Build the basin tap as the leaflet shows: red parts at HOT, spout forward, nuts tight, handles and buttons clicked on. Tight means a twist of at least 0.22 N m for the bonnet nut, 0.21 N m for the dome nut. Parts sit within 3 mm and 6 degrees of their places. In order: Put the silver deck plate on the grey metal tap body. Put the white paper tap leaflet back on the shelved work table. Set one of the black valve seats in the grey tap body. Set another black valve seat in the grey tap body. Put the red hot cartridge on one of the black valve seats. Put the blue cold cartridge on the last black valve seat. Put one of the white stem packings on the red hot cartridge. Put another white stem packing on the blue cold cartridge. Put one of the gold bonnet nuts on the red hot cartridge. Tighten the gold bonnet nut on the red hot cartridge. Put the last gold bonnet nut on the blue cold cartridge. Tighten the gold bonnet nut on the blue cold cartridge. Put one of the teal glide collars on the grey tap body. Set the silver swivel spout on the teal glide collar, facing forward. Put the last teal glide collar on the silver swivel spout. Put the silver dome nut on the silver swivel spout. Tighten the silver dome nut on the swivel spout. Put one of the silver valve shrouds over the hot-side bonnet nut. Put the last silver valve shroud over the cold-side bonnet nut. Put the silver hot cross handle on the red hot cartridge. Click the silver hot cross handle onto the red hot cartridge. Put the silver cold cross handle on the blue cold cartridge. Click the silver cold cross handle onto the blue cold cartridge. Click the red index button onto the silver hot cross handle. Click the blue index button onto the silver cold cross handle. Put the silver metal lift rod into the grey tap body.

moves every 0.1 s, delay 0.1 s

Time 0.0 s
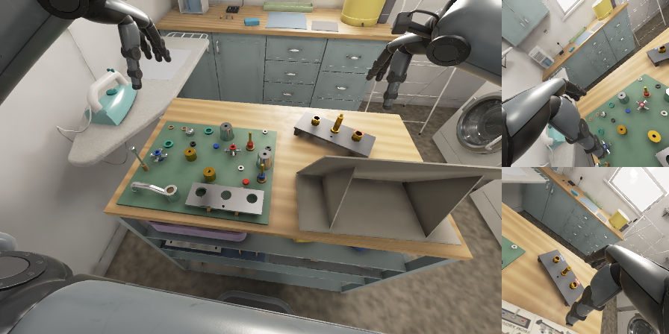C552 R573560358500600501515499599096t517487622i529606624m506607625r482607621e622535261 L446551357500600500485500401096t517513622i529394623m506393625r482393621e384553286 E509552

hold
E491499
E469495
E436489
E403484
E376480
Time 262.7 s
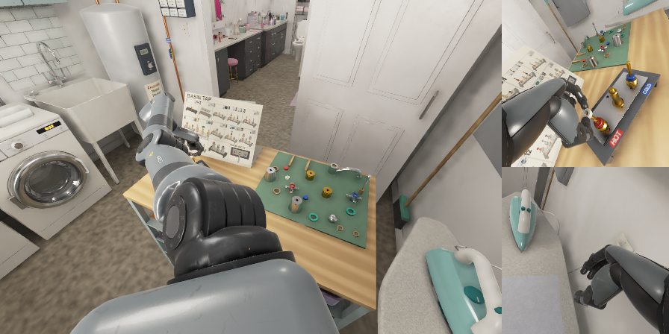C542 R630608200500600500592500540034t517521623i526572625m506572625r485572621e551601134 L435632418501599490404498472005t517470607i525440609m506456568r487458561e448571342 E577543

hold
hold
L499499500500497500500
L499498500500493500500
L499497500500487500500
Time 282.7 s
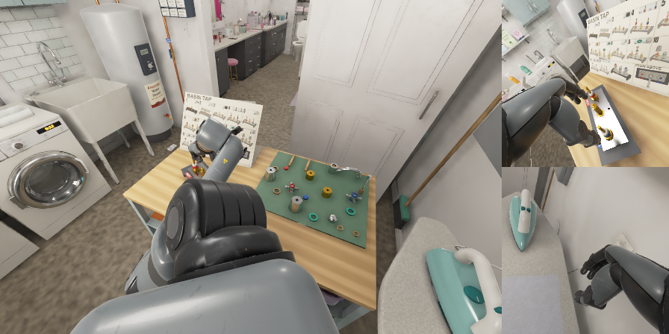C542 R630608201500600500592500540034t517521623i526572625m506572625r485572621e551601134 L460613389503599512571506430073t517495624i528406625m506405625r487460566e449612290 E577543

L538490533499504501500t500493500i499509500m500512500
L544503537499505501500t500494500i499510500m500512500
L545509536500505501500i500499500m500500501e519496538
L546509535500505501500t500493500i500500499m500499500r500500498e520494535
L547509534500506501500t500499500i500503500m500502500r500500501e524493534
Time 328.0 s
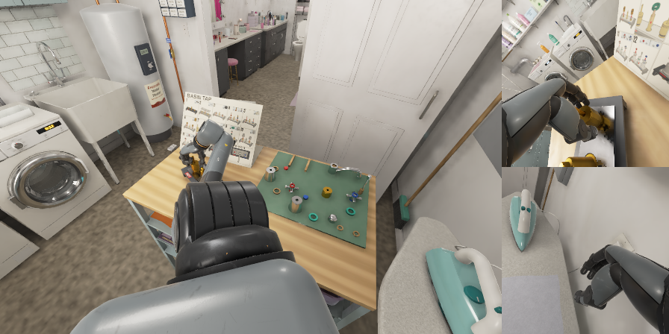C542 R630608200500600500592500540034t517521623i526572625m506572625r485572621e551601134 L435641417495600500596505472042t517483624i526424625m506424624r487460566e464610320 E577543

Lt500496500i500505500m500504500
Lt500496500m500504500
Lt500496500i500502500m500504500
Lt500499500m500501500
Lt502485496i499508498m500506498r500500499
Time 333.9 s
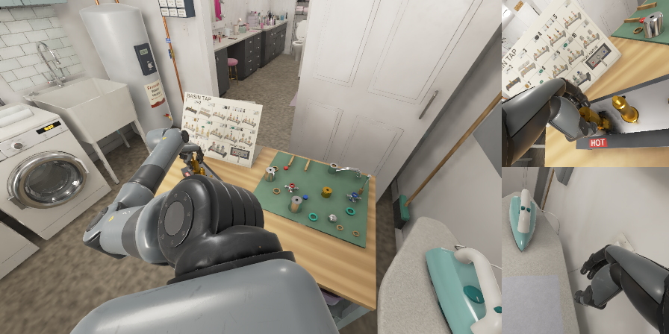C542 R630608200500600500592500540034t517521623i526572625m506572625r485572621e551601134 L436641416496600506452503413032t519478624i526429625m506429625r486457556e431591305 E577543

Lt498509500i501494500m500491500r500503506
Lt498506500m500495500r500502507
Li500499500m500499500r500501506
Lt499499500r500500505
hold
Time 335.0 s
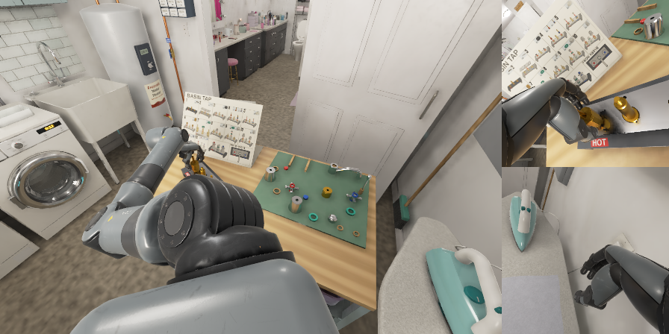C542 R630608200500600500592500540034t517521623i526572625m506572625r485572621e551601134 L436639416496600506452503413047t517485624i526422625m506421624r487459566e431591305 E577543

L521469500499498500500e504505501
L541482500499495499500
L555494501499492499500
L560502500500491500500
L562505499500492500500
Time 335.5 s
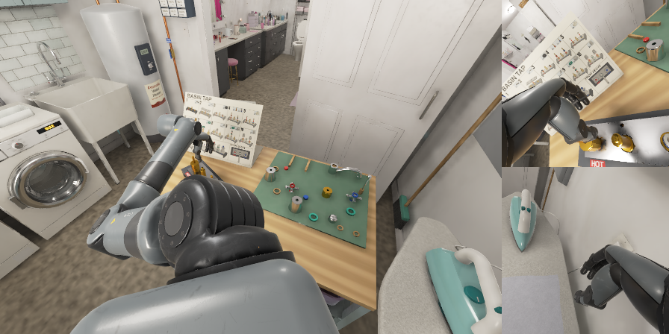C542 R630608201500600500592500540034t517521623i526572625m506572625r485572621e551601134 L452628416497600505458503409047t517485624i526422625m506421624r487459566e433593305 E577543

L562505498500492499500
L562505497500491499500
L562505496500491500500
L562505495500492500500
L561505494500492500500
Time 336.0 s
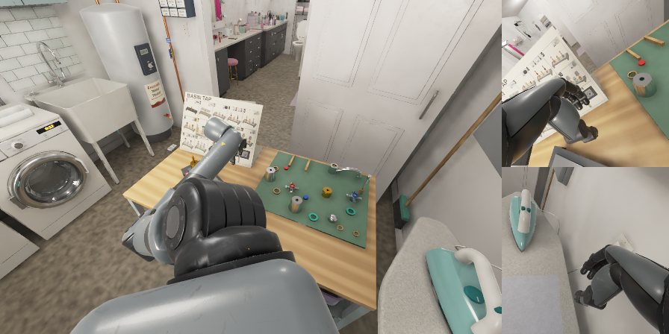C542 R630608200500600500592500540034t517521623i526572625m506572625r485572621e551601134 L485631415497600505474504404047t517485624i526422625m506421624r487459566e444604310 E577543

L561505492499492499500
L560505490499493499500
L561505488500494500500
L561505486500494500500
L559505483500493500500
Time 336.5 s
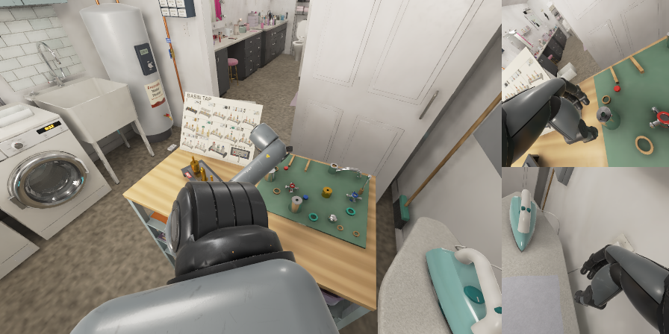C542 R630608200500600500592500540034t517521623i526572625m506572625r485572621e551601134 L518634410498600504488504401047t517485624i526422625m506421624r487459566e462612316 E577543

L558505481500493500500
L559505478500494500500
L558504477500494499500
L557504476500493499500
L556504476500493500500
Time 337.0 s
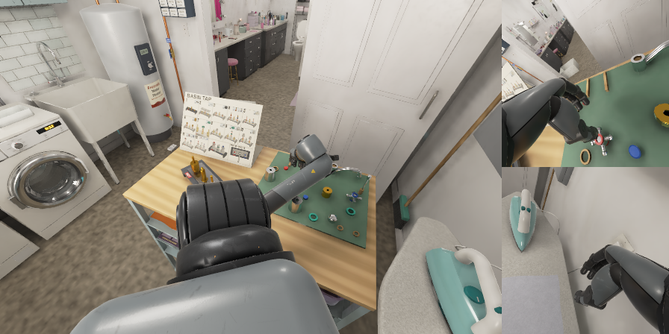C542 R630608200500600500592500540034t517521623i526572625m506572625r485572621e551601134 L550637400499600504501504400047t517485624i526422625m506421624r487459566e484617319 E577543

L553505477500494500500
L548505479500495499500e536497500
L534508485500497499500
L516511493500498500500
L504510498
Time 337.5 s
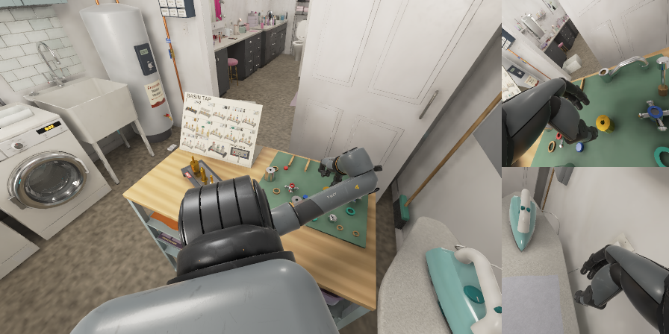C542 R630608201500600500592500540034t517521623i526572625m506572625r485572621e550601134 L576641390500600504511504401047t517485624i526422625m506421624r487459566e504616319 E577543

hold
hold
hold
L500501500t500499500i500501500
L500504500t500497500m500501500
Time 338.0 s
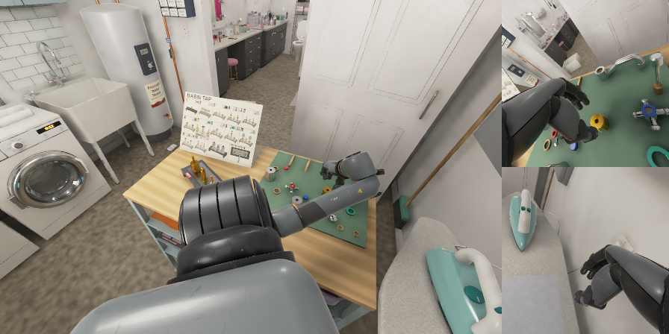C542 R630608200500600500592500540034t517521623i526572625m506572625r485572621e551601134 L577643389500600504512504401047t517485624i526422625m506421624r487459566e505616318 E577543

L500509500t500490499i500505499m500504499r500500498
L500515500t500497500i500502500m500501500r500501500
L500520500500501499500t500501500i500501500m500501500r500500501
L500521499i500498500
L500519499i500499500
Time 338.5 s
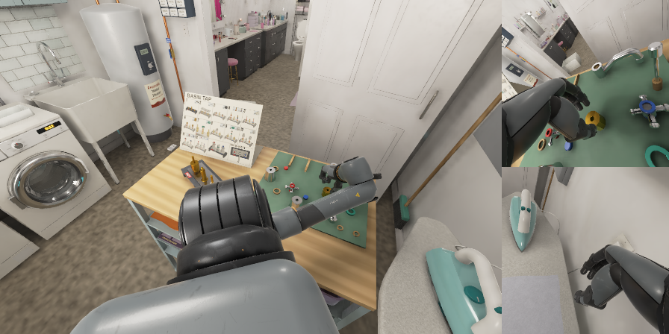C542 R630608200500600500592500540034t517521623i526572625m506572625r485572621e551601134 L578649389500600504512504401040t517480624i526424625m506423624r487460566e505617317 E577543

L500513500
L500508500
L500504500
hold
hold
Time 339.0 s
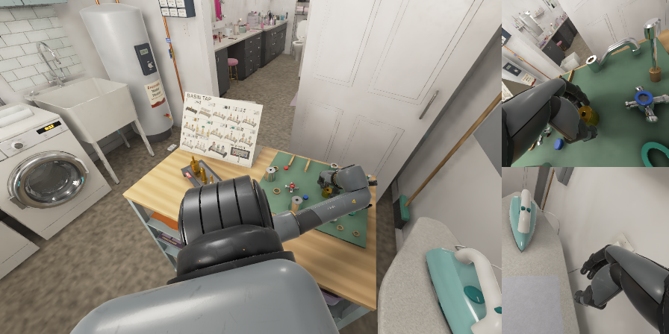C542 R630608200500600500592500540034t517521623i526572625m506572625r485572621e551601134 L578656389500600504511503401043t517483624i526423624m506423624r487459567e504618316 E577543

Lt500497500i500502500m500502500
Lt500495500i500505500m500505500
Lt500495500
Lt500495500i500505500m500504500
Lt500496500i500504500m500504500
Lt500496500i500504500m500504500
Lt500500499i500501500m500499500
Lt500494498i500502499m500502499r500500499
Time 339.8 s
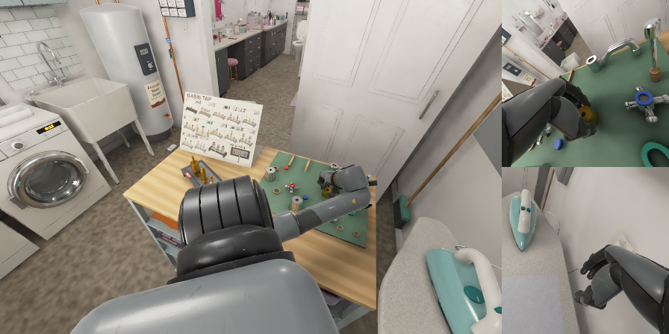C542 R630608200500600500592500540034t517521623i526572625m506572625r485572621e551601134 L578656389501600504511504401031t517477624i526430625m506430625r487459567e504618316 E577543

Lt501488497i500505499m500504498r500500497
Lt501484497i499507499m500507498
Li499507499r500500497
L500497500i499508498m500507498r500500497
L500494500r500500497
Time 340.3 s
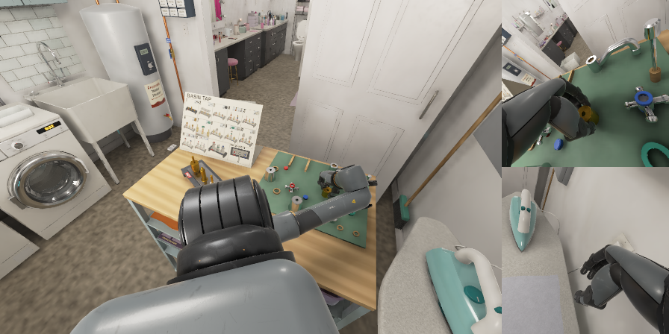C542 R630608200500600500592500540034t517521623i526572625m506572625r485572621e551601134 L578656389501600504511504401029t517475623i526430625m506429624r487459564e504618316 E577543

L500489500m500508498r500500497
L500486500m500507498r500500497
L500487500
L500491500r500499497
hold
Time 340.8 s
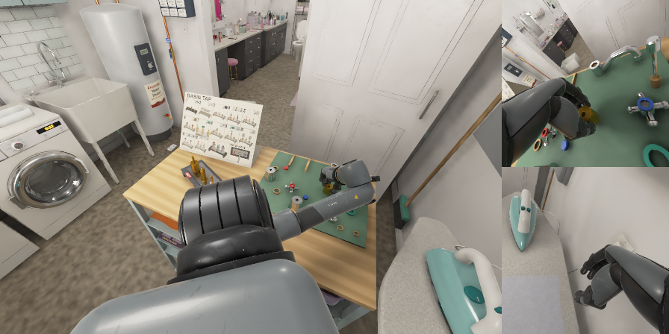C542 R630608200500600500592500540034t517521623i526572625m506572625r485572621e551601134 L578650389501600504511504401029t517475623i526430624m506430624r487459559e504617317 E577543

hold
Lr500499499
hold
L499499500
L495498503499499500500
L490496507499497500500
L481493513500495500500
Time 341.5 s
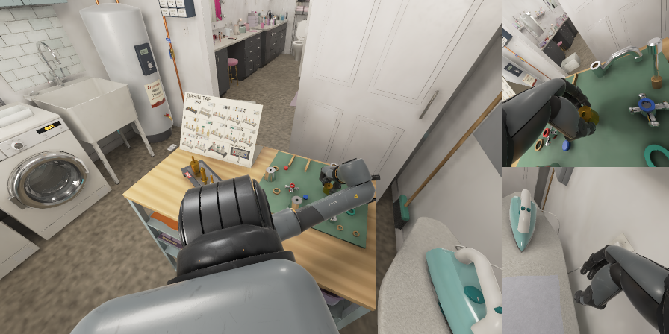C542 R630608200500600500592500540034t517521623i526572625m506572625r485572621e550601134 L577650389501600503512503401029t517475623i526430624m506430624r486458557e504617317 E577543

L472491519500493500500
L463489524500490500500
L456487527500488501500e484497510
L453485526500488501500
L451485524500488500500
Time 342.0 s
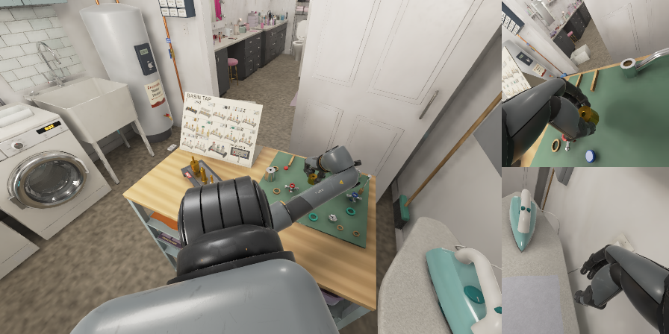C542 R630608200500600500592500540034t517521623i526572625m506572625r485572621e551601134 L560645400500600503527503404029t517475623i526430624m506430624r486458557e498616320 E577543

L449485522500487500500
L447485519500487501500
L446485514500488501500
L446485510500490500500e476498500
L445485505500491500500
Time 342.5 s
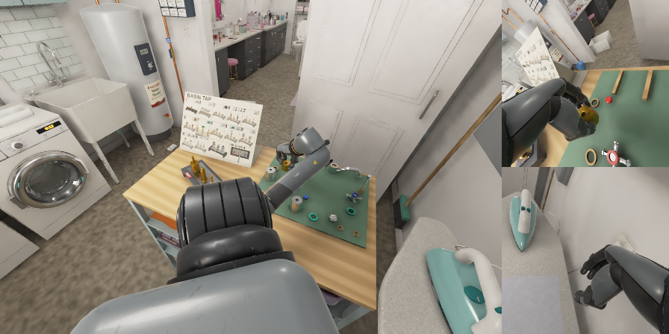C542 R630608200500600500592500540034t517521623i526572625m506572625r485572621e551601134 L532636411499600503548503413029t517475623i526430624m506430624r486458557e489615322 E577543

L444485499500491501500
L445487492500491501500
L446487487500491501500
L448488481500491500500e473502481
L449488477500492500500
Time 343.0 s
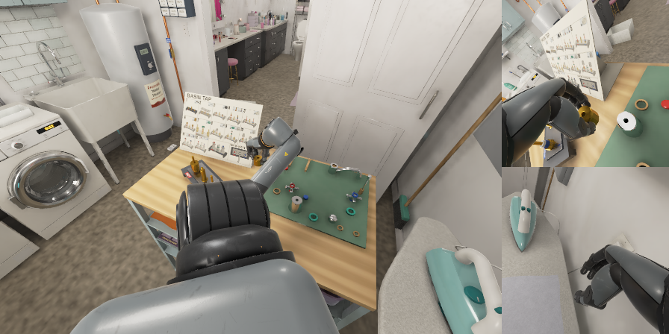C542 R630608200500600500592500540034t517521623i526572625m506572625r485572621e551601134 L502629409498600503562504422029t517475623i526430624m506430624r486458557e476616317 E577543

L449489475500492501500
L450490474500491501500
L451490474500491500500
L452490474499492500500e480499476
L458492477499493501500e481497479
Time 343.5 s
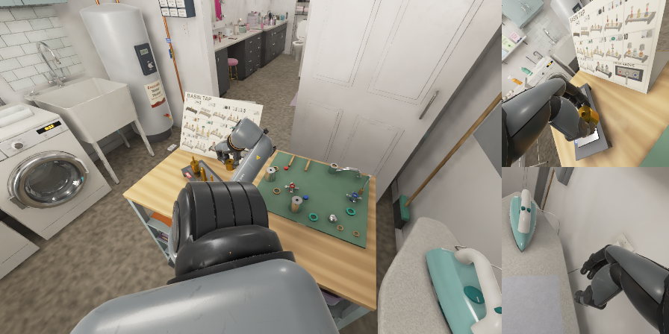C542 R630608200500600500592500540034t517521623i526572625m506572625r485572621e551601134 L475622395498600504574504433029t517475623i526431624m506430624r486458557e463617303 E577543

L466495482500494501500
L480503489
L493509496499499500500t502485497
L499507499
hold
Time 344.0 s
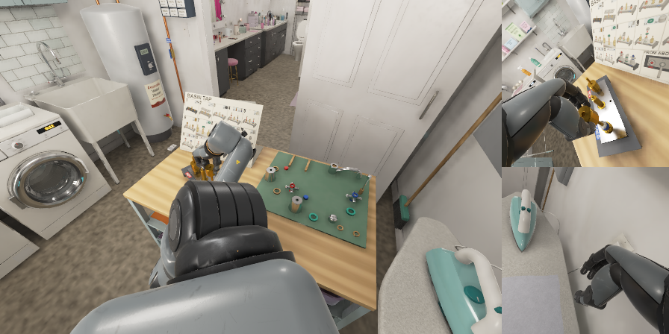C542 R630608201500600500592500540034t517521623i526572625m506572625r485572621e551601134 L460622387497600504579504439029t517475623i526431624m506430624r486458557e458617294 E577543

hold
hold
L500506500
L500513501
L500517501500499499500
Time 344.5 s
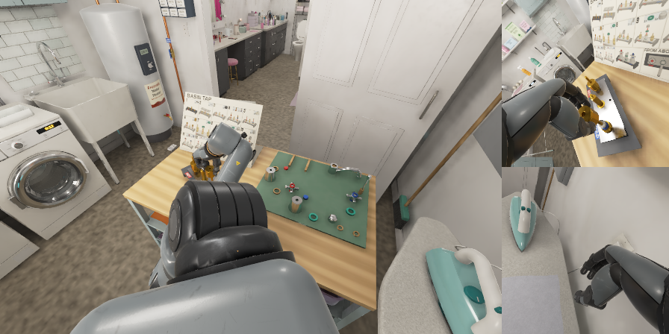C542 R630608200500600500592500540034t517521623i526572625m506572625r485572621e551601134 L460623387497600503579504439029t517475624i526430624m506430624r486458557e458617293 E577543

L499517500
L499515500
L499512500
L500515499
L501519499e499500492
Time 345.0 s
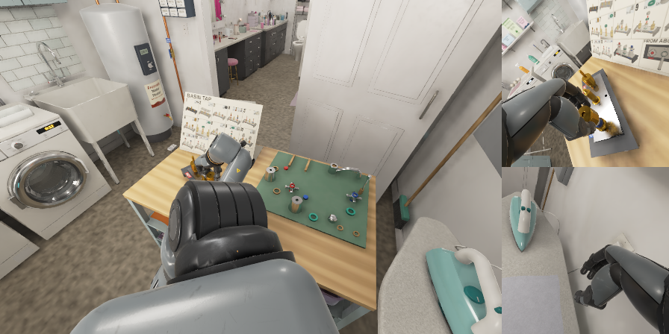C542 R630608200500600500592500540034t517521623i526572625m506572625r485572621e551601134 L460632388498600503580503440029t517475624i526430624m506430624r486458557e459618290 E577543

L501516500
L500511500
L500508499
L500506499
hold
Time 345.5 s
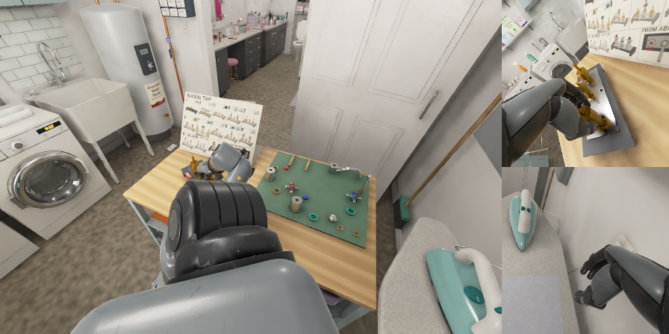C542 R630608200500600500592500540034t517521623i526572625m506572625r485572621e551601134 L460640387498600503580503440029t517475624i526430624m506430624r486458557e460618287 E577543

hold
hold
L500500500500513500500
L500500500500528500500
L500500499500541500500e466480475
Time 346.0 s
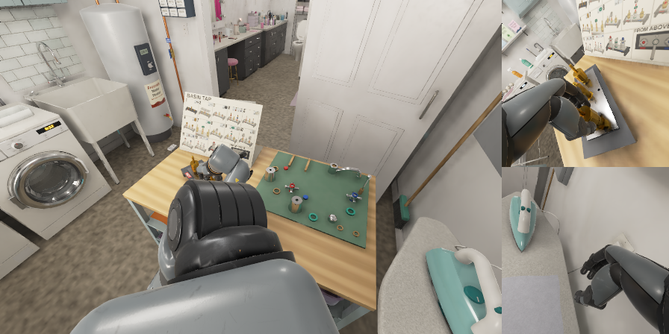C542 R630608200500600500592500540034t517521623i526572625m506572625r485572621e550601134 L460640387498600503571503430028t517475624i526430624m506430624r486458557e458617285 E577543

L500500499500550500500
L500500499500556499500
L500500499500557499500
L499500499500555499500
L499500498500554499500
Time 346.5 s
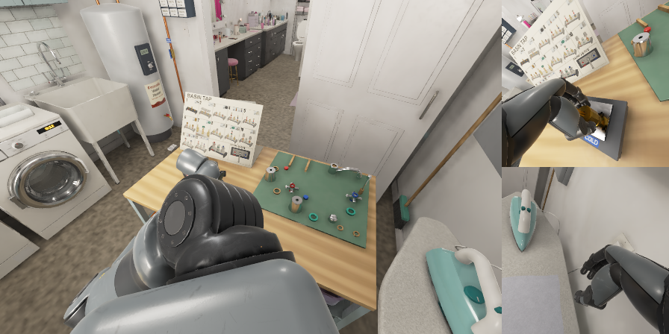C542 R630608201500600500592500540034t517521623i526572625m506572625r485572621e551601134 L461640387498600502493502400028t518475624i526430624m506430624r486458557e437601276 E577543

L499501498499553499500
L499501499499552500500e487479533
L500501499499553499500e510516534
L501501498499555499500e522529540
L501501498499557499500e517513548
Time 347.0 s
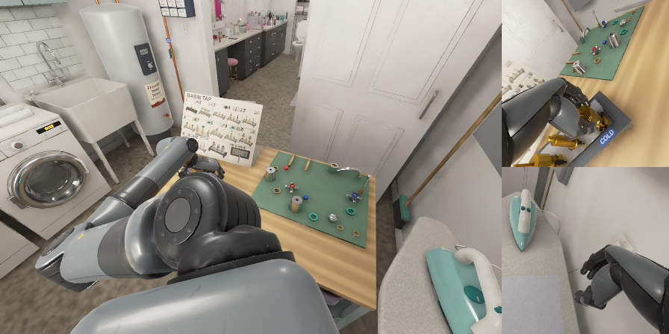C542 R630608200500600500592500540034t517521623i526572625m506572625r485572621e551601134 L460641386497600502408498460028t517474624i526430624m506429624r486458557e425586290 E577543

L501501499499557500500
L500501499499556500500
L500500499499556500500e510478551
L500500499499557501500
L500500500499557501500e515479540
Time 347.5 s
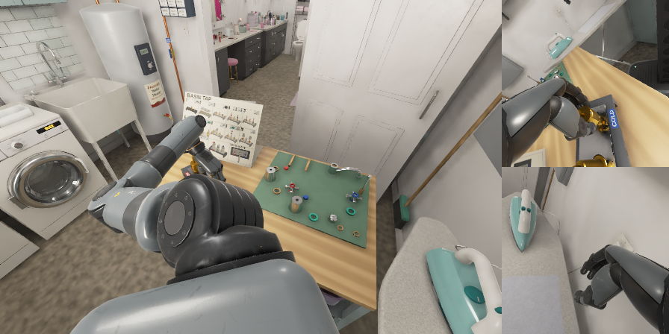C542 R630607200500600500592500540034t517521623i526572625m506572625r485572621e551601134 L459642387498600502420497559028t517476624i526431624m506430624r486458557e431584315 E577543

L500500500499549501500e511476532
L499500500499538501500
L499500499499524501500
hold
L500500499500502501500
